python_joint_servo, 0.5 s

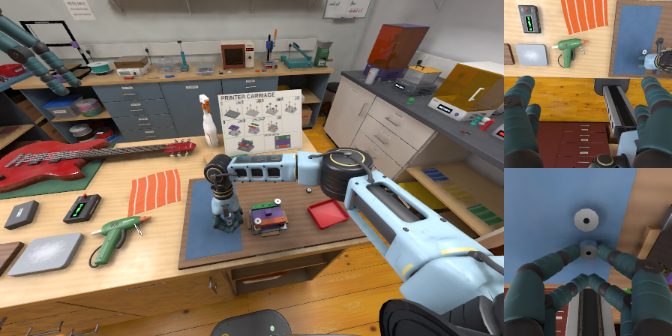R joints 80 9 -98 78 -82 85 -23, 405 16 906, -29 -1 -96, 2 -100 0, 14, tips 19 -14 130, 19 16 131, -19 6 127, -19 -6 127. L joints 154 30 -139 59 -42 111 -75, 476 304 1351, 0 0 -100, 0 -100 0, 112, tips 19 66 131, 19 -66 131, -19 -66 131, -19 66 131. Torso joints 746. Base. Head -10 45. Camera 134 -13 1448, 69 -12 -71, -17 -98 0
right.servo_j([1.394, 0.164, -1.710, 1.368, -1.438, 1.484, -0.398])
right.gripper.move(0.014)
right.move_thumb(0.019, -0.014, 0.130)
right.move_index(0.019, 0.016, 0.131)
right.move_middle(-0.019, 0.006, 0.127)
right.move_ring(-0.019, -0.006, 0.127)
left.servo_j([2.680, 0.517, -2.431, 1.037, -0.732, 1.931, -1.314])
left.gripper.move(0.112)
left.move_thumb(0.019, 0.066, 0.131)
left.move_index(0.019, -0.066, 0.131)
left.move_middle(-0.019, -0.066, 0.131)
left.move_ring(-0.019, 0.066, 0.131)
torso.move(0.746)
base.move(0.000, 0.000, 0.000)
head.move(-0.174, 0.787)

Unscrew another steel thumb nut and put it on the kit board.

right.servo_j([1.385, 0.165, -1.714, 1.362, -1.444, 1.470, -0.376])
right.gripper.move(0.000)
right.move_thumb(0.019, -0.007, 0.128)
right.move_index(0.019, 0.005, 0.126)
right.move_middle(-0.019, 0.001, 0.125)
right.move_ring(-0.019, -0.001, 0.125)
left.servo_j([2.677, 0.515, -2.431, 1.033, -0.732, 1.932, -1.316])
